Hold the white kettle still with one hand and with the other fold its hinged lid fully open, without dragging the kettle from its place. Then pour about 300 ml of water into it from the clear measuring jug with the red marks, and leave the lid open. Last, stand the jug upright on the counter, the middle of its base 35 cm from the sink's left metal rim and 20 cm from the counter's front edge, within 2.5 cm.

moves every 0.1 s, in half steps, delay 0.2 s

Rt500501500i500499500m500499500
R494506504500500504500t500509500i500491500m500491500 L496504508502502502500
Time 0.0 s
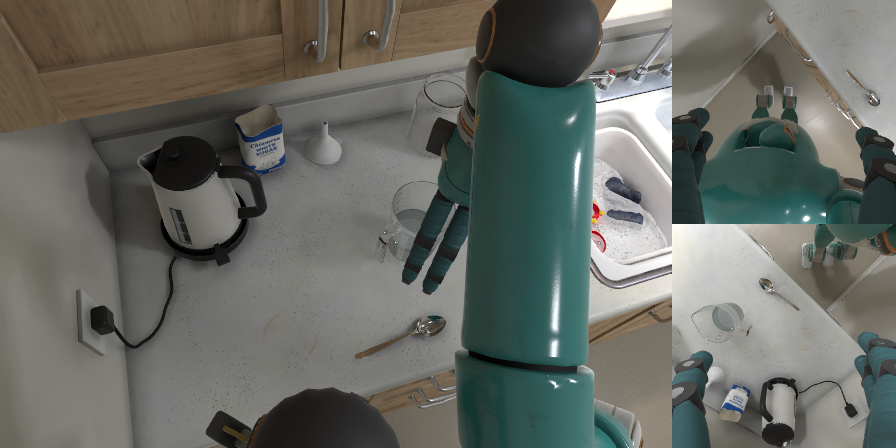C560 R536607314501600500453500412126t500425646i512574647m488574647e536585249 L504617252500600500547500588126t500575645i512426647m488426647e489583182

R486516511502500508500t500512500i500488500m500488500 L489512520504506504500
R471534523503502516500t500511500i500489500m500489500 L478524539508510506500
R455552532503502524500t500508499i500490499m500490499 L466538561512516510500
R444562540503502528500t500507500i500489500m500489500 L457546574516520513500
R438568546505502532500t500506500i500489500m500489500e486510507 L455548582517524515500
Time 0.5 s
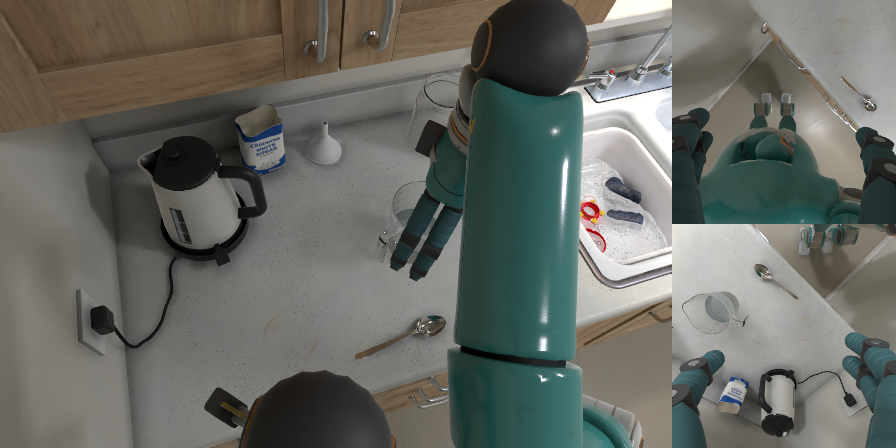C560 R528616320486599502452495412101t500439646i512558647m488558647e533587249 L498623262494600507556497583126t500575645i512426647m488426647e487585186

R438570546507502534500t500506500i500488500m500488500e482514511 L455548582517524517500
R438570546505504536500t500507500i500489500m500489500e463528519 L455552582517524517500
R436572546505504534500t500508500i500489500m500489500e461532525 L453552582519522515500
R434572548507502534500t500508500i500488500m500488500 L451550584519522515500
R436572546507502534500t500509500i500488500m500488500 L453552582517524515500e487534534
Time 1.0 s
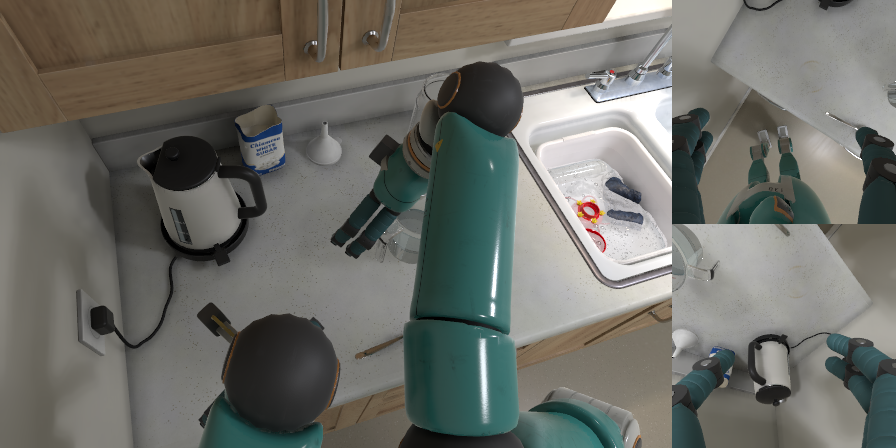C560 R511636332456590507453484413075t500450646i512541647m488541647e526593254 L485637285484595525573494568126t500575645i512426647m488426647e483593196

R438566546507502536500t500509500i500488500m500488500 L455548582519524517500
R438562546505502532500t500509500i500495500m500495500 L455550582519522517500
R434554546503502528500t500510500i500495500m500495500 L453554582517522515500
R428536547503502522500t500512500 L451552582517524515500
R428520549503502516500t500503499i500495499m500495499 L451552582519524515500
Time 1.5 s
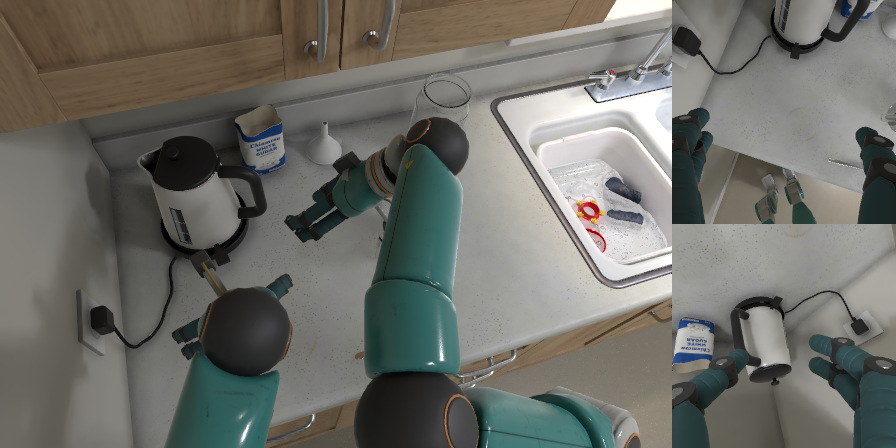C560 R493652345433573512457475413049t500463646i512530647m488530647e520598264 L472650308479587544587496550126t500575645i512426647m488426647e479604207

R428510549504502512500t500511497i500489497m500489497 L455552580521520517500
R428506549502500510500t500504499i500498499m500498499 L459554576523516517500
R428506549502500510500t500512498i500494499m500494499 L465558571525512515500
R428506551502502510500t500499501i500506501m500506501e492520544 L471562565530506513500
R428504549502502510500i500505501m500505501 L476562561532502511500
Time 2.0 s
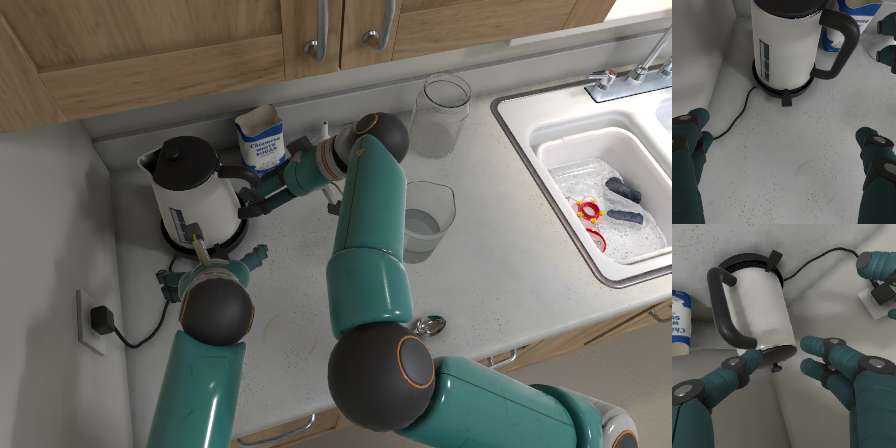C560 R473655359426566514459472413030t500475644i512522645m488522645e515606275 L461665330476573564594500535126t500575645i512426647m488426647e477620216

R430502549502500510500 L478562559534500511500
R432504547502500510500t500498501 L478562557534500513500
R432506545502502510500 L482562555532500511500
R445504538502502508500 L486550546526500509500
R463502527 L491532530518500507500
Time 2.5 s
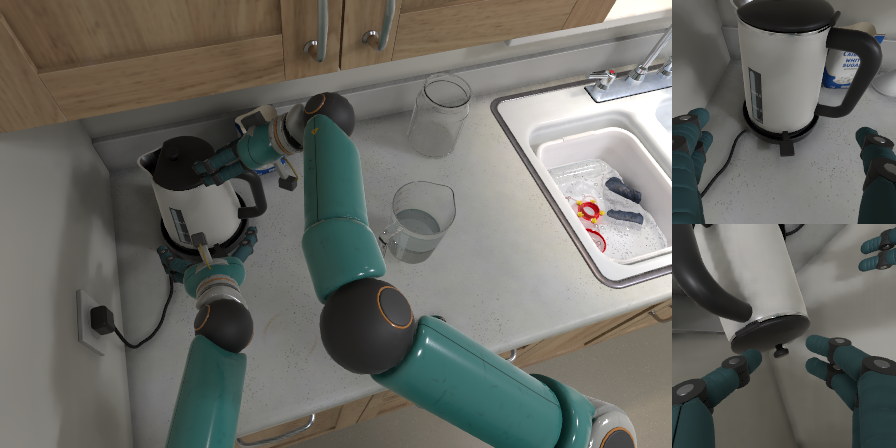C560 R455656371421560515460470413039t500471645i512527646m488527646e514613289 L455680344470551581594500534126t500575645i512426647m488426647e478635224

R481500513502500504500 L493516516510500504500
R494500504 L496506506
hold
hold
R500498500 L500500500
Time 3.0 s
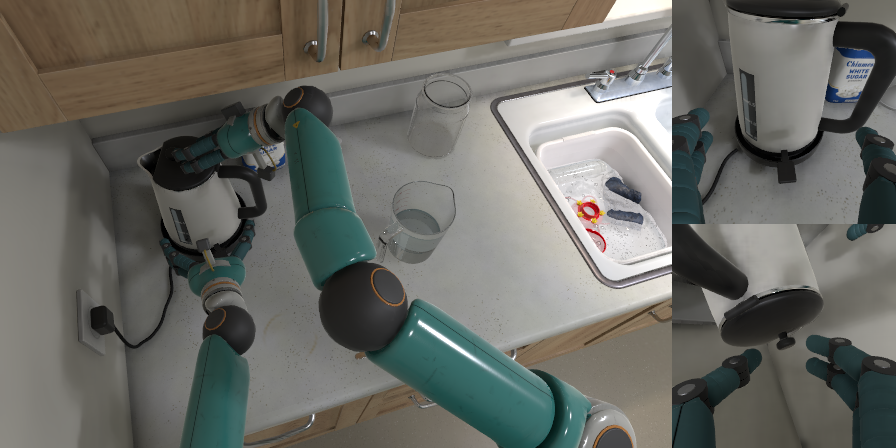C560 R450656375419557516461469413039t500471646i512528646m488528646e514616293 L454684349469543585594500534126t500575645i512426647m488426647e480642227

R500496500 L500496500
Re498500498 Le496494500
R502498500e494504496 Le488496500
R502500500e492508496 L500500500e482500499
Re492508496 Le478500497
R502492498e492512496 Le478502497
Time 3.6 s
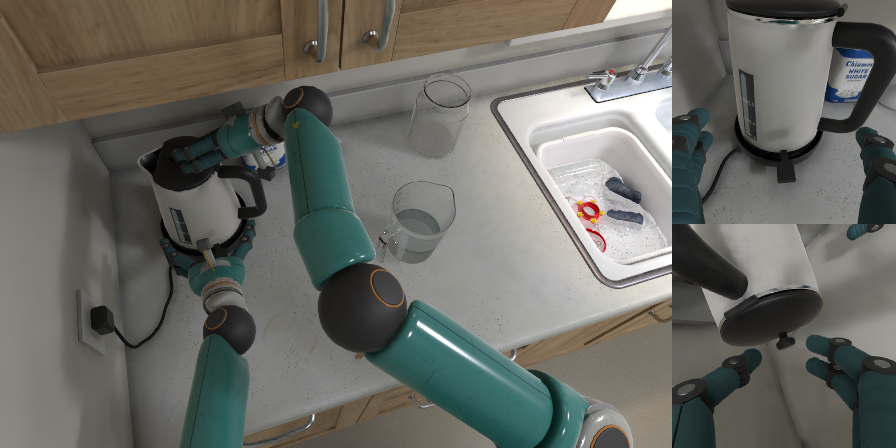C560 R450656375420557516461469413039t500471646i512528646m488528646e513617293 L454685349469543585594500534126t500575645i512426647m488426647e478641227

Re492518496 L502494500502500500500e480508497
Re494518498 Le482508495
Re496522498 L498496500e484510497
R500502500e496528500 L500502500e486516497
Re500526500 Le488516496
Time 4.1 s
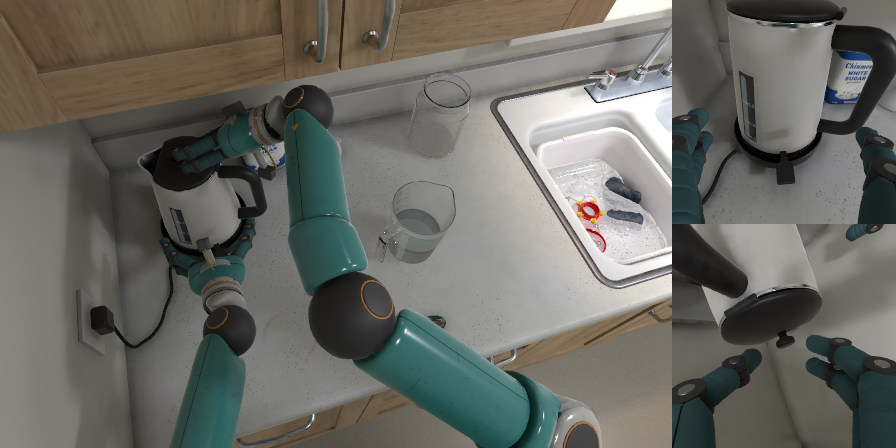C560 R450655375420557516461469413039t500471646i512528646m488528646e511623292 L454684349469542585594500534126t500575645i512426647m488426647e472644226

R502496500e502526502 Le492518496
R502498500500500500500e502528502 L500498500e492522498
R500498500e502528502 Le494522498
R500500500e502528504 L500500500e496522498
Re504528504 Le498522498
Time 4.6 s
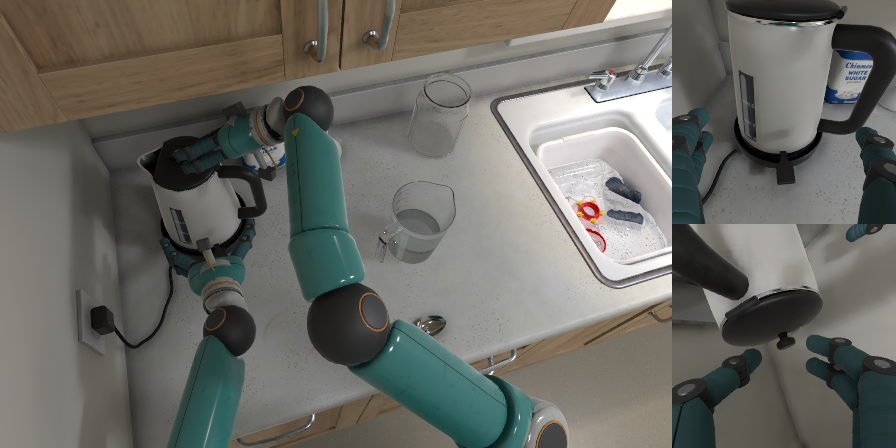C560 R450656375420557516461469413039t500471646i512528646m488528646e511630292 L454684349469542585594500534126t500575645i512426647m488426647e470649225

Re506528506 L500500500e498524498
R500500500e506524506 Le498522498
R500502500e504520504 Le498518500
Re502516504 L500500500e500514500
R500502500e502514504 Le500514500
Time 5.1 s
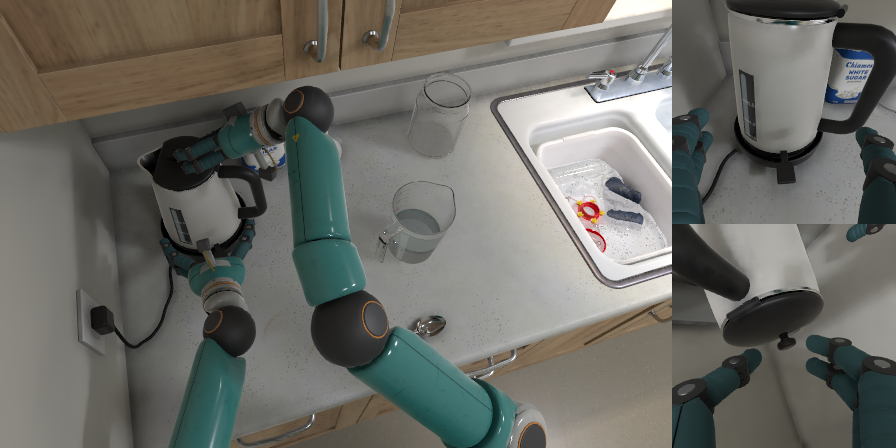C560 R450656375419557516461469413039t500471646i512528646m488528646e512637294 L454684349469542585594500534126t500575645i512426647m488426647e469655224

R500504500e502512504
L498502500
hold
hold
hold
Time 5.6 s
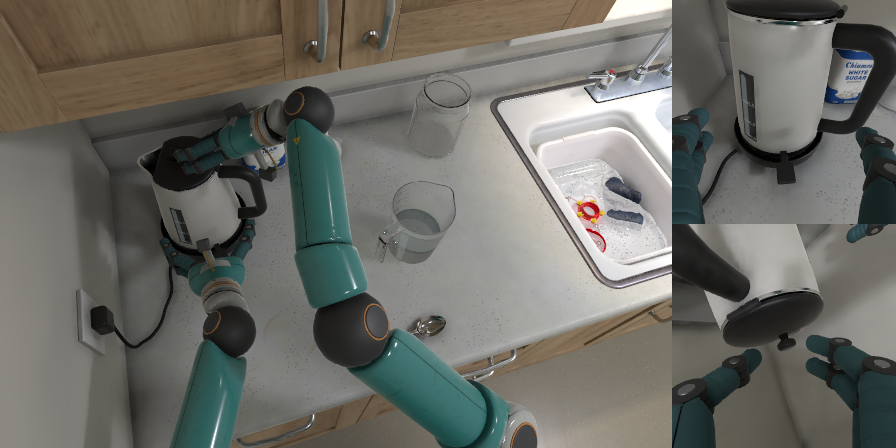C560 R450656375419557516461469413039t500471646i512528646m488528646e512639294 L454684349469542585594500534126t500575645i512426647m488426647e469657224

E629500
hold
hold
hold
hold
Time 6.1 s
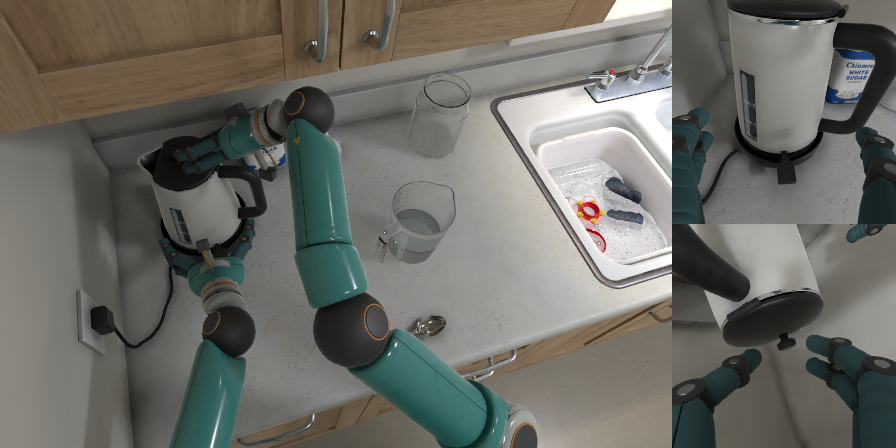C560 R450656375419557516461469413039t500471646i512528646m488528646e512640294 L454684349469542585594500534126t500575645i512426647m488426647e469657224

hold
R495502502 L496502507504500502500
R492504502e492514507 L492504516508500502500
R486506504e488520510 L487508529515500506500
R479506505e490518510 L482510538520500509500
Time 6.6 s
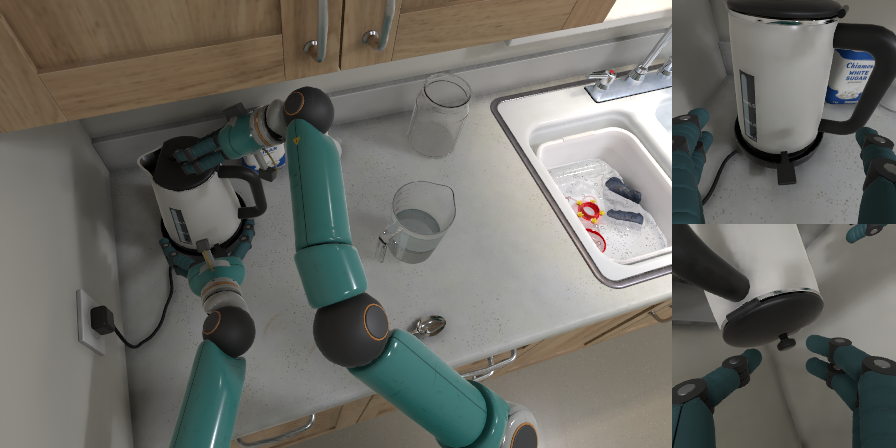C560 R450656375419557516461469413039t500471646i512528646m488528646e512641295 L453685350469539586594500534126t500575645i512426647m488426647e469659225

R477506506e493514512 L481508540522500509500
R478508507 L481510540523500508500
R477508506501500498500 L485510537520500506500
R478508507 L487508534515500506500
R482508504 L489506530515500506500
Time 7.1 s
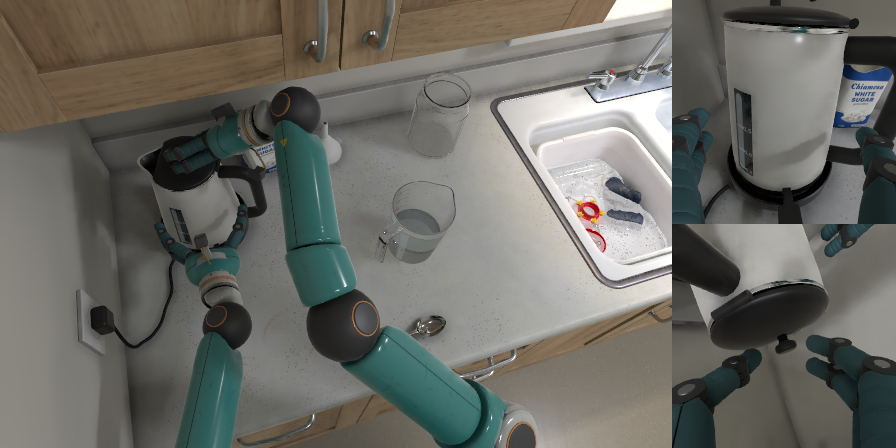C560 R444658377420557516461470413039t500471646i512528646m488528646e510645298 L448687361467520592594500534126t500575645i512426647m488426647e472671232

R486508504 L489510530513498505500
R489508503 L489510530512498504500
R492508502 L490508527512500504500
R495508502 L493508517507500504500
R496508500498500499500 L495504509505500503500e553538524
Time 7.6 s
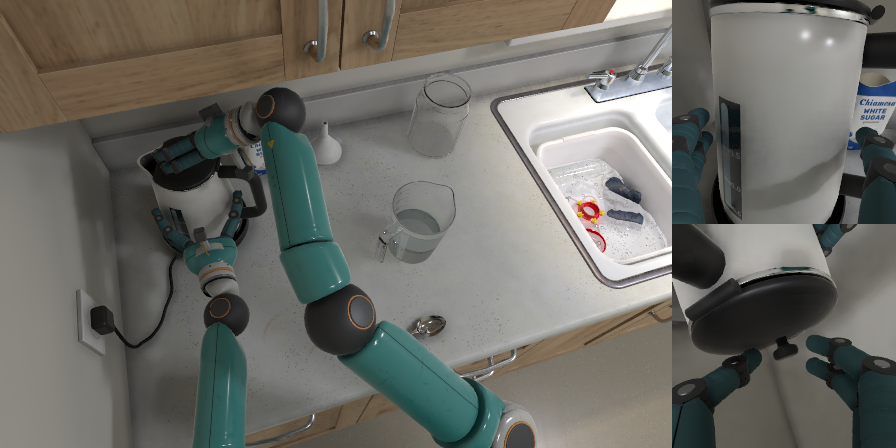C560 R440660378420557516461470413039t500472645i512528646m488528646e509647300 L446688369466508594594500534126t500575645i512426647m488426647e482684241

R496508500
hold
Rt500498500
hold
hold
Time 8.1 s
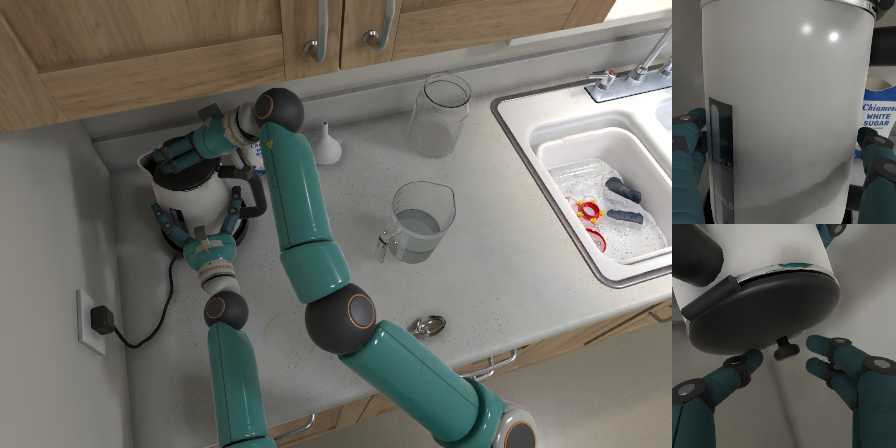C560 R440660378420558517460470413038t500472645i512528646m488528646e509647300 L445688370466505594594500534126t500575645i512426647m488426647e489689244

Rt500497501
R498508499t500507501i500492500m500492500 Lt500495500i500505500m500505500
R498510499t500510501i500489500m500489500
R496512498t500511500i500489500m500489500 Lt500495500i500505500m500503500
R496512498t500511500i500488500m500488500 Lt500500501i500500501
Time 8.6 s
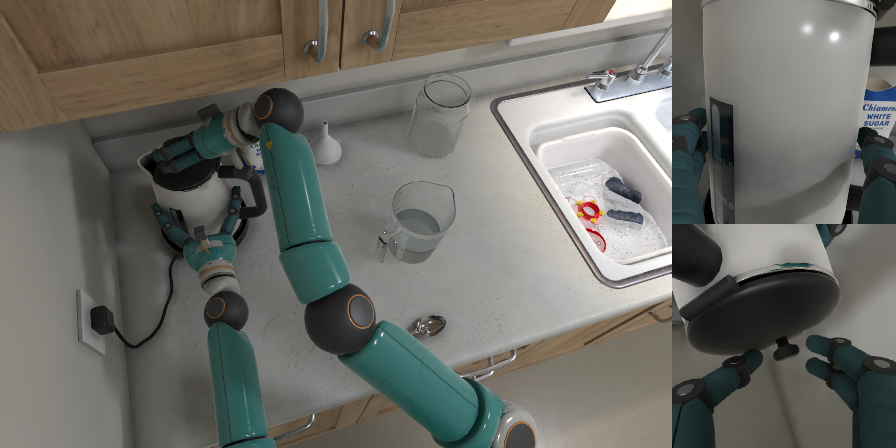C560 R440660378420557517460470413033t500475645i512525646m488525646e509647300 L445689370466505594594500534126t500572646i512429647m488428647e489689244

R496512498t500502499i500498499m500499499 Lt500492503i500506502m500507503
R498512499497498501500t500507496i500494497m500496497 Lt500483504i500512503m500514504
R496512498t500512493i500490494m500493495 Lt500477505i500517504m500518505
R496514498t500513493i500489495m500492496 L499504502m500518504
Rt500514494i500488495m500491497 L498506499498500499500t500478504i500517503m500519504
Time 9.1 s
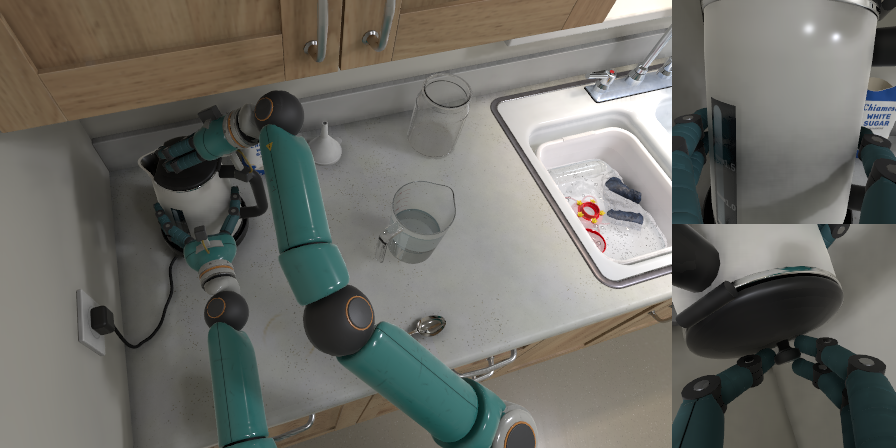C560 R440661378419557516461470413012t500486643i512516646m488514645e509648300 L445689370466505594594500534123t500570646i512431647m488429647e489689244

Ri500488496m500492498 L498510499496500498500m500518504e502502501
L496514498495500497500i500516503e504504502
Rt500513495 L497518501495500497500t500477504e502502501
R496510495498500499500 L496522500495500497500e496504498
R496506495497500501500 L496524500495500497500e495504497
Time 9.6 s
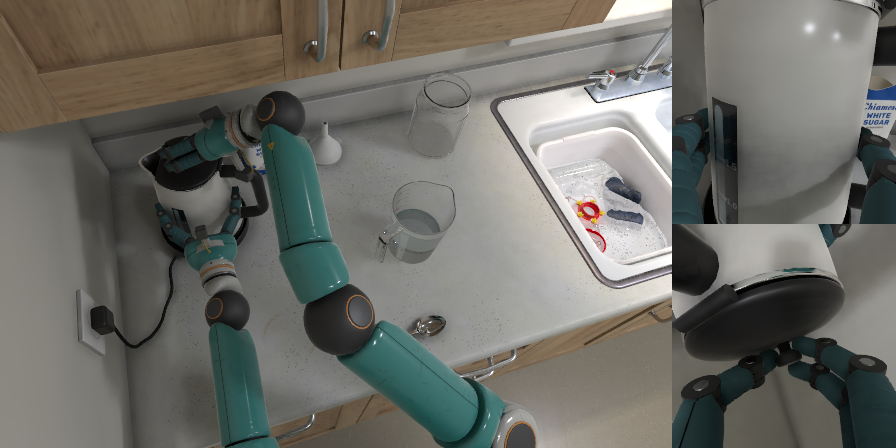C560 R440661378419556516461469413008t500487643i512515645m488511644e509647300 L446689370465507594594500535122t500571646i512432647m488430647e490689244

R496502495496498503500 L496526500495500497500e495506497
R497498496497498505500 Le497508496
R499494497499498506500t500514494i500488496m500493498
R500490496498498508500
R502486496498498508500
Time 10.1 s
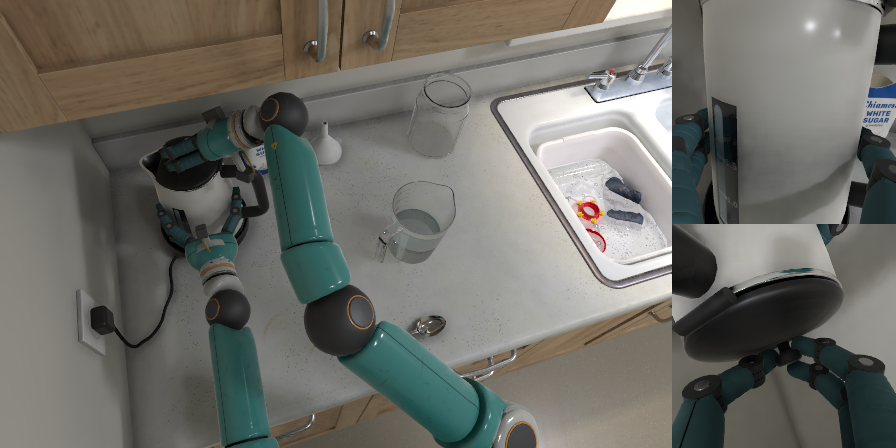C560 R440661378417554515462467414008t500487643i512514645m488509644e509647299 L446689370465508593594500535122t500571646i512432647m488430647e490689244

R505482496499500506500 L496524500
R506482497499500506500
Rt500517493i500487495m500494498
hold
R499498497
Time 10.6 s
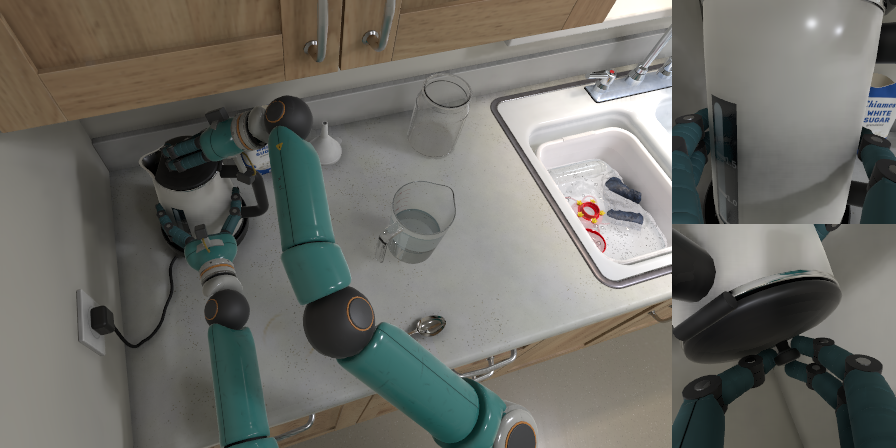C560 R441659378414549515464464414007t500487644i512514646m488507643e509646299 L446689369466509593594500535122t500571646i512432647m488430647e490689244

hold
R501496498t500514494i500488495m500495498
R505492498498498504500t500512495i500489496m500497499
R510486498497498510500t500511495i500490496m500498499
R514480499497498514500t500510496m500498500e499500493
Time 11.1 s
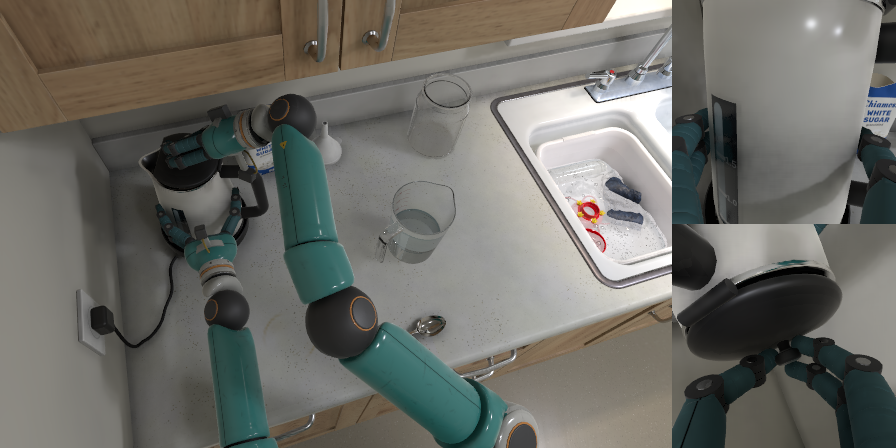C560 R441658378414548514465463414007t500487644i512515647m488508643e510645299 L446689369466508594594500535122t500571646i512432647m488430647e489689244

R520476497495498518500i500491496m500499500e495504493
R522476498496498520500t500509496e494504494
R529474497496496520500i500491496e500498496
R531476496496496520500e502494496
R533480497494496520500t500509496i500491496e501498498
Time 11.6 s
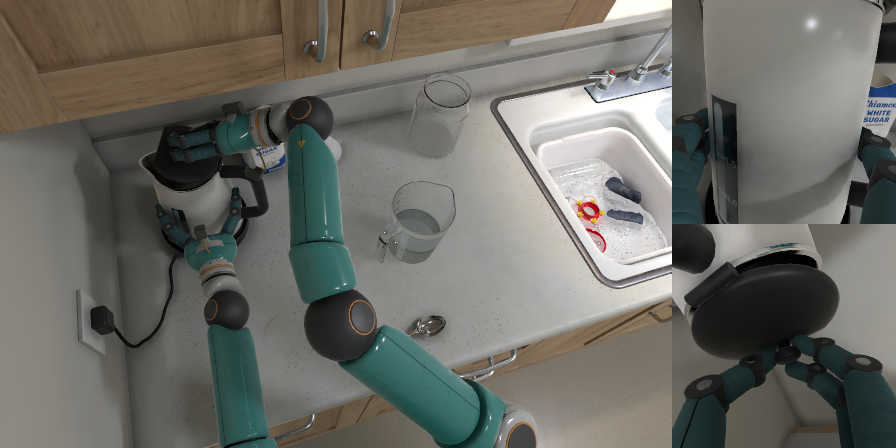C560 R446652378407534513472457414008t500486645i512516647m488508643e509646298 L446689369466509594594500534122t500571646i512432647m488430647e489689244

R533484497496496520500e499500502
R533488497496494520500i500491496m500501501
R535490498497494519500
R535494498497494519500
R532498499500494518500
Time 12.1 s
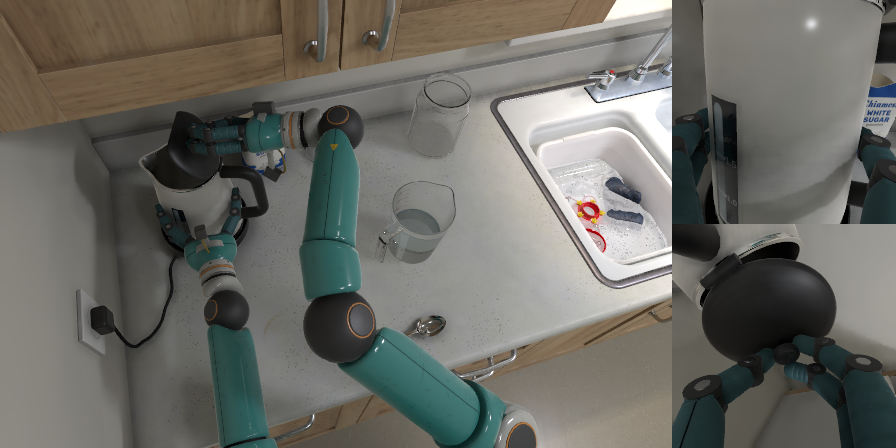C560 R455647378401514509485451414010t500485645i512516647m488507642e510645298 L446689369466509594594500534122t500571646i512432647m488430647e489689244

R526500498499496515500
R520500497498496512500m500500501
R513500498500496509500
R507500499501498507500i500492497
R507500499
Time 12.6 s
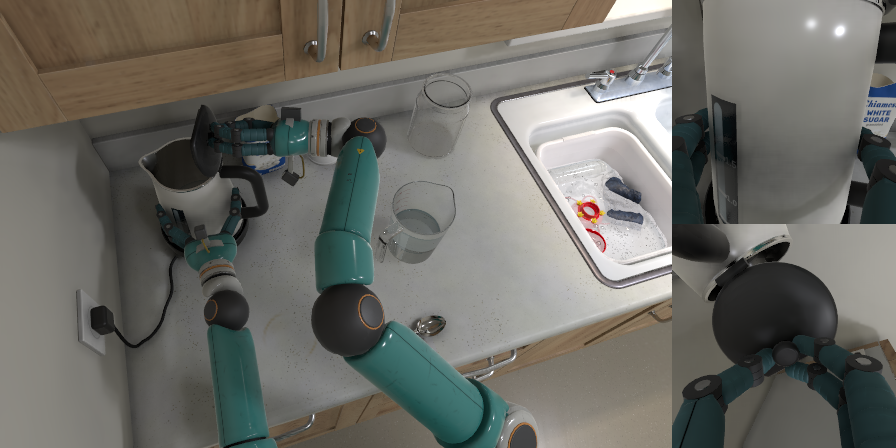C560 R462647377400501506494449414010t500485645i512516647m488508643e512643299 L446689369466509594594500534122t500571646i512432647m488430647e489689244

hold
R504498500500498500500
hold
hold
hold
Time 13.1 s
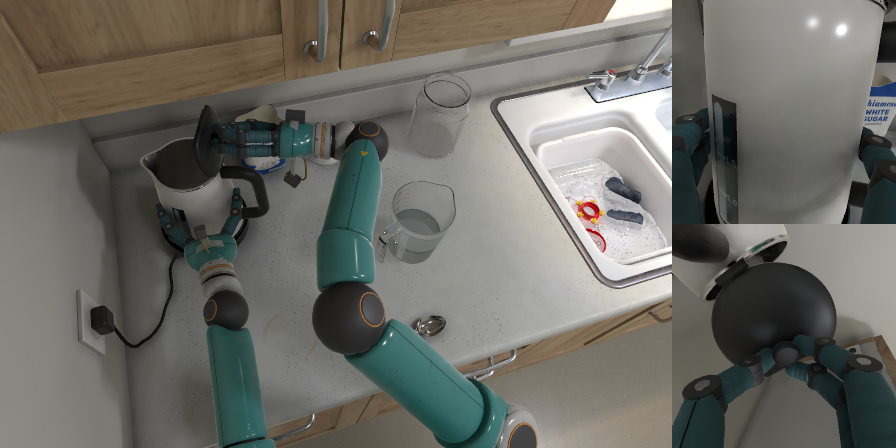C560 R462647377400499506495449414010t500485645i512516647m488508644e512643300 L446689370467509594594500534122t500571646i512433647m488431647e489689244

Rt500508497i500493497
Rt500503499i500498499
R504498500t500499500i500501500m500501500
Rt500498500i500502500m500502500
Rt500498499i500503499m500504500
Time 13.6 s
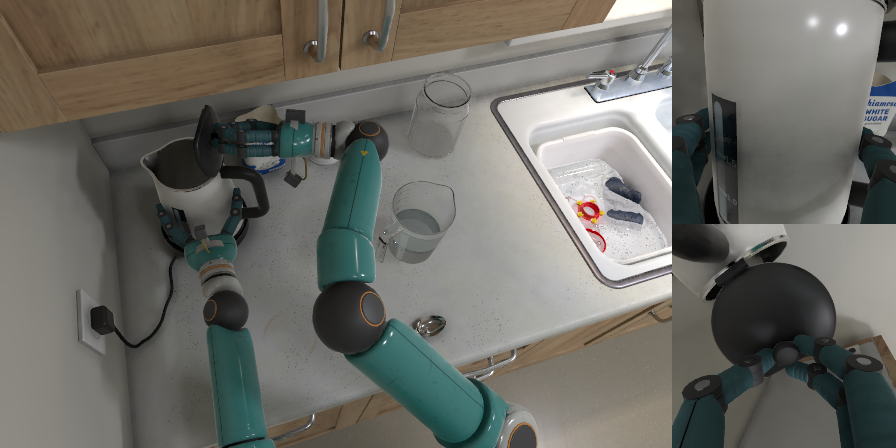C560 R463647377400499506495449414012t500484645i512517648m488508644e512643300 L446689370467509594594500534122t500571646i512433647m488431647e489689244

Rt500497499i500504499m500505500
Rt500488499i500511499m500515502
Rt500478500i500518500m500524503
Rt500479501i500519500m500525503
Rt500487500m500518501
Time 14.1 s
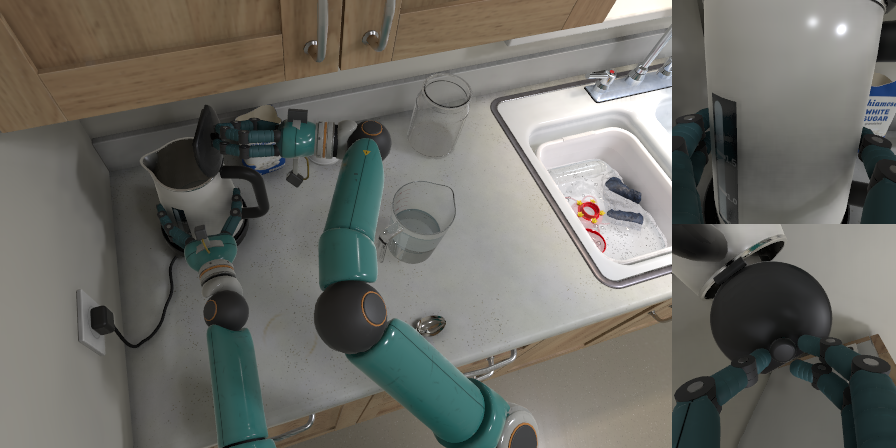C560 R463647377400499505496449414029t500475645i512524647m488518645e512643300 L446689369466509594594500534122t500571646i512433647m488431647e489689244

Rt500495500m500510500
hold
hold
R499504502
R501504503m500501500
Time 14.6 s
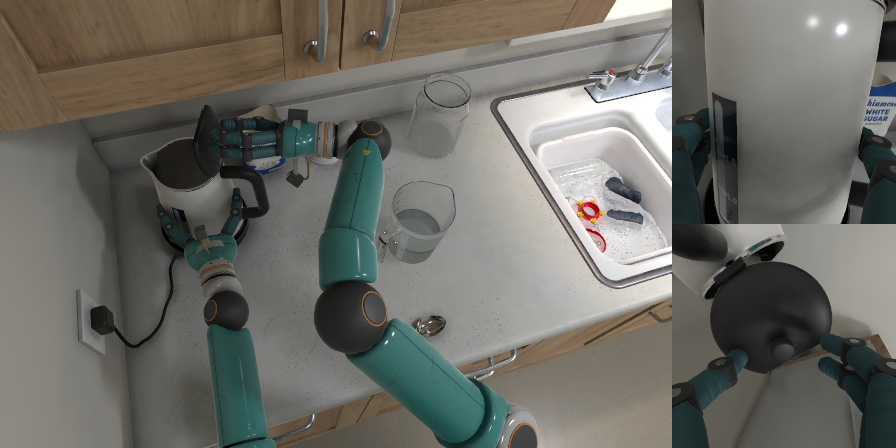C560 R463647377400499506496449414065t500458645i512541647m488540646e512643300 L446689369466509594594500534122t500571646i512433647m488431647e489689244

R504502502
R508502502
R512502502
R517504502
R526504502
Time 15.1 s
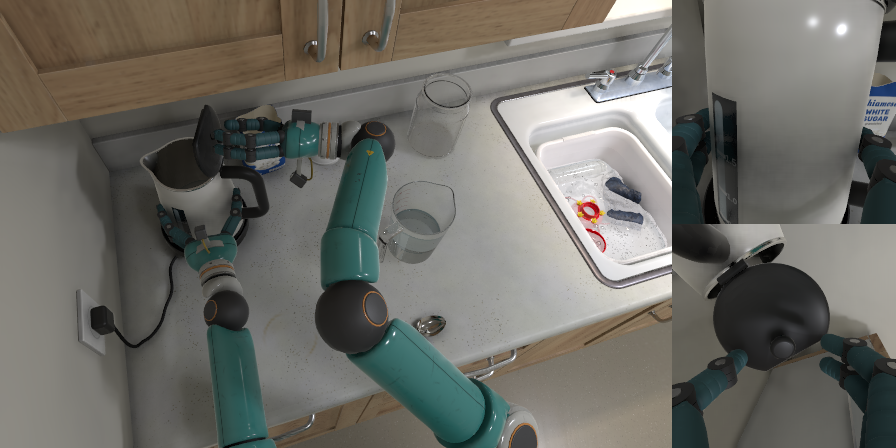C560 R466647377400499506496449414066t500458645i512541647m488541646e513642300 L446689369466509594594500534122t500571646i512433647m488431647e489689244

R533504502
R541502499
R541502499
R524502501
hold
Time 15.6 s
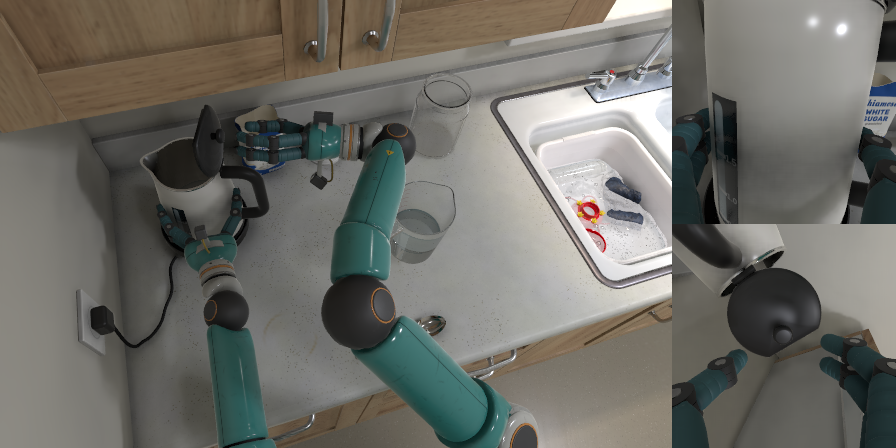C560 R476647376400499506496449414066t500458645i512541647m488541646e515640301 L446689369466509594594500534122t500571646i512433647m488431647e489689244

hold
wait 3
R496504503
R494506506
hold
hold
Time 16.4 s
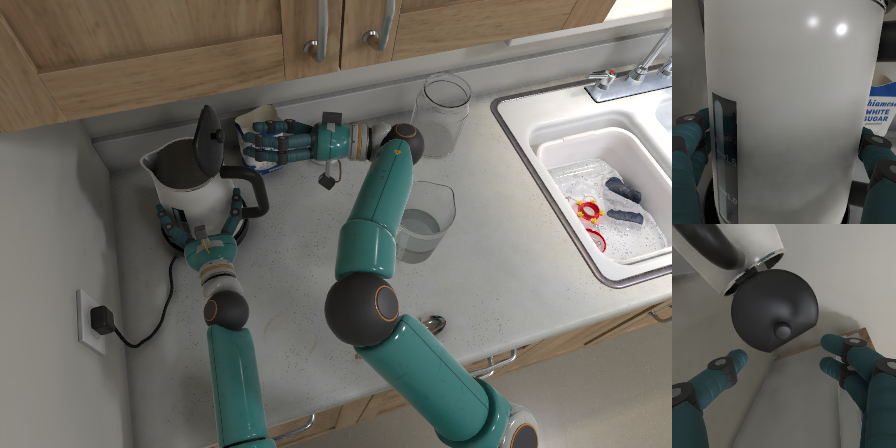C560 R477647376400499505496449414066t500458645i512541647m488541646e515640301 L446689369466509594594500534122t500571646i512433647m488431647e489689244

hold
R501502503501500498500t500495500i500505500m500505500 L495514502499498502500t500484504i500511503m500512503
R504504502502502496500t500487500i500514500m500514500 L495506502504498502500t500495501i500503501m500503501e502508501
R508506502504504497500t500480500i500521500m500521500 L495500502505498503500t500501500i500499500m500499500e500506500
R509508500505504496500t500474500i500523500m500525500 Lt500502500i500498500m500498500e492500498
R513508500505504496500t500479500i500517500m500517501 L500500496496500500500t500502501i500496500m500497500e457480479
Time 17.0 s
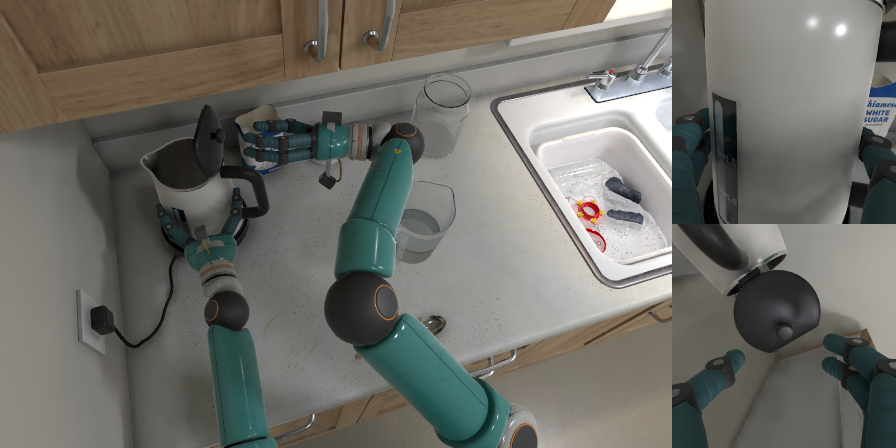C560 R478648377400500507494451413089t500447646i512552647m488552647e515640301 L445689370466506594594500534125t500573645i512432647m488430647e489689244

R514506499506504497500t500486499i500512499m500511500 L503490486495500497500t500501501e427464466
R514504496506504497500i500508499m500507499 L506482476493500496500e429460462
R517506498507506495500m500504499 L513484462485500494500
R522510498508506493500 L522484446475500491500i500499500
R522510498508506493500 L524484438470500489500m500499500
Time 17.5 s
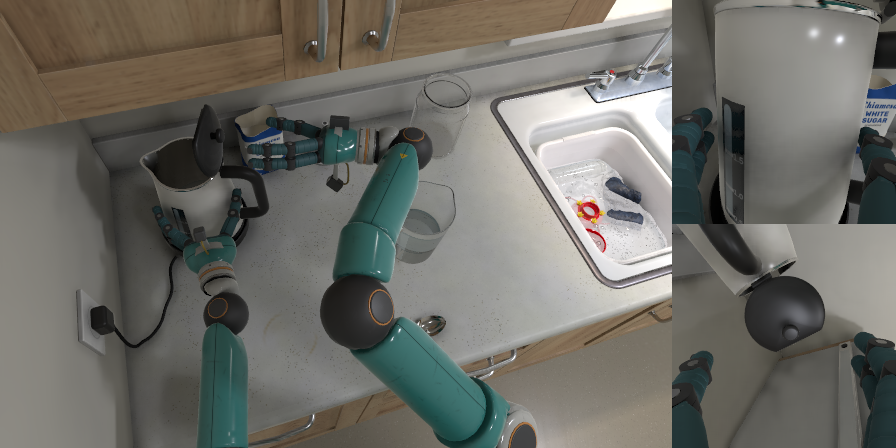C560 R481649376401503511489455411126t500425645i512573646m488572647e514641299 L446687366466511593594500535126t500576646i512428647m488427647e474680236

R522510498508506493500 L525484436468502488500i500499500
R523510499509508491500 L525484436465502488500
R523510499509508491500 L525482436464500487500e488450467
R522510498508506493500 L527480437465500486500i500499500e492464473
R522510498507506495500 L524480438465500486500
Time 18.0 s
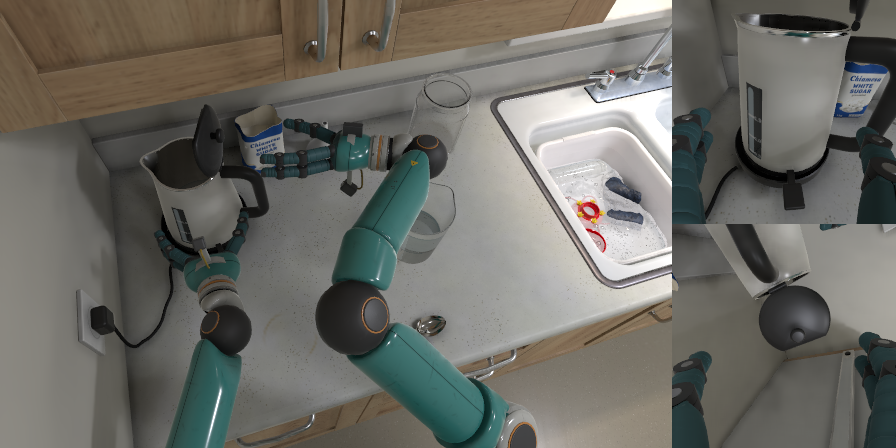C560 R487652376402509518480464409126t500424645i512574646m488573646e512642298 L452683349468540586594500535126t500576646i512427647m488426647e465662223

R519508499507506495500 L521480439465500486500
R514506499507504495500 L522482441466500487500
R510504498505504496500 L519484451472500489500
R507504499 L514488465477500492500
R504504500501502498500 L508496481487500495500
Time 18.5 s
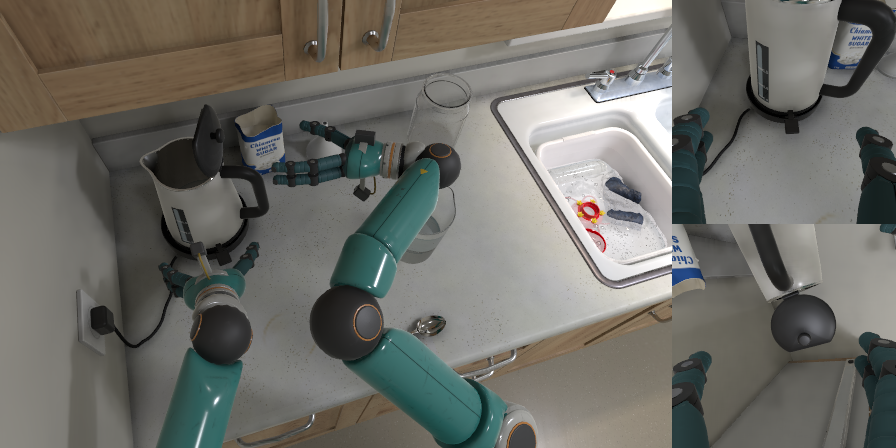C560 R492654375404513523474472408126t500424645i512574646m488573646e511643297 L459679332475568569594500535126t500576646i512426647m488426647e466654219

R502502501 L503500495
hold
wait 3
R500498500
R501498498
R504498497
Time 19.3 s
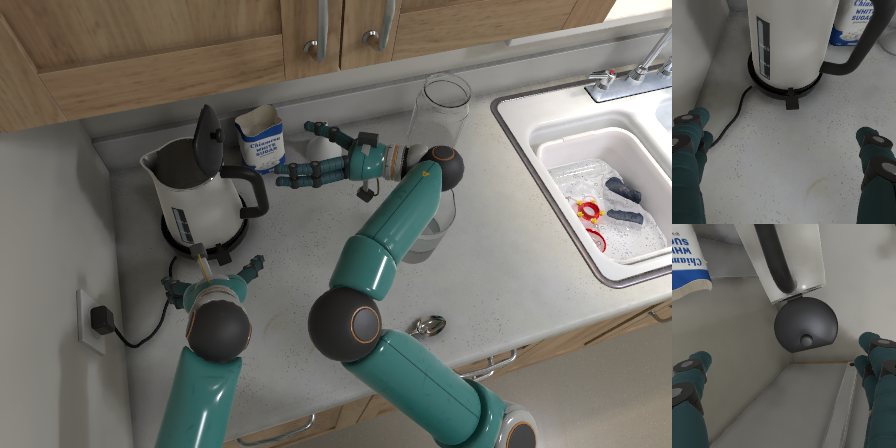C560 R493654375404514525472473408126t500424645i512574646m488573646e511643297 L460678328477574563594500535126t500576646i512426647m488426647e467653219

hold
R500500500
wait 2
R500502500 L500496500
Re498496504 L500488500e500494500
Re498490504 L502480501e500488500
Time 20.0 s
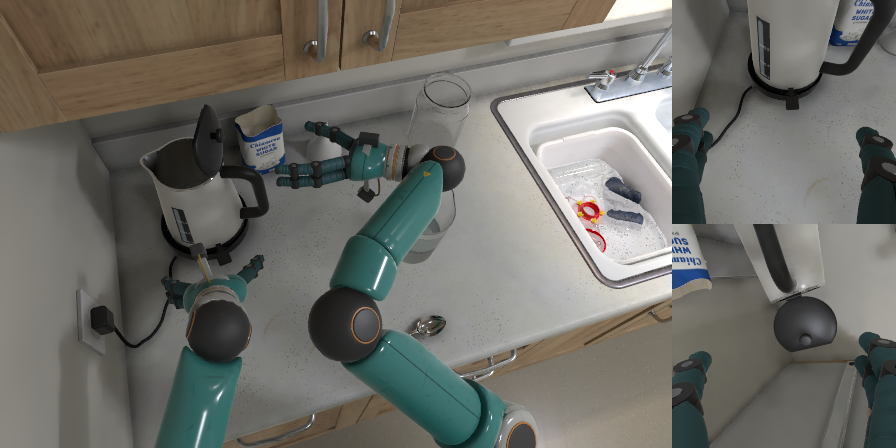C560 R494654375404514525472473408126t500424645i512574646m488573646e511643297 L460677328477574563594500535126t500576646i512426647m488426647e467653219

R498502499e498486504 L500476500e502482501
Re498486504 L500476500500500500500e503480499
Re498482504 L500468500e504474500
R499502502e499480506 L500462500e504470500
Re499478506 L501460498e507464499
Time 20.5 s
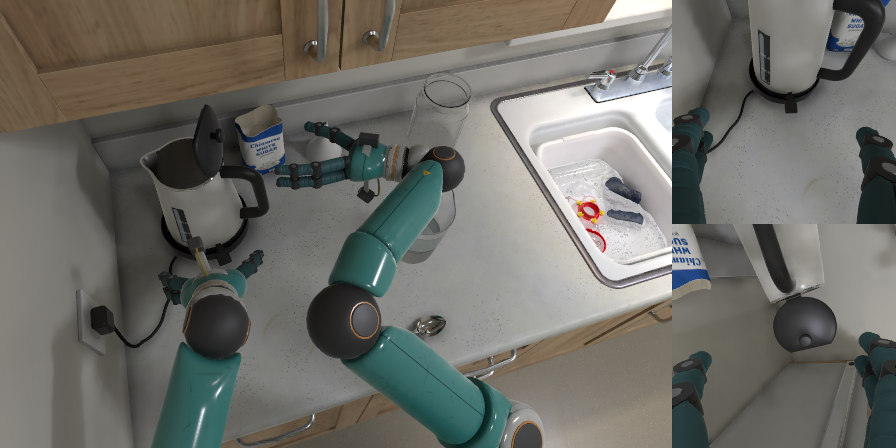C560 R493654375404514525472473408126t500424645i512574646m488573646e510639297 L461671328477574563594500534126t500576646i512426647m488426647e468648219

Re499476506 L501460498e509462500
Re502474505 L500460500e509462500
Re502474505 L500456500e512460499
Re502474505 L500458500e512460499
R500502500500500500500e504474505 L500462500502500501500e512462499
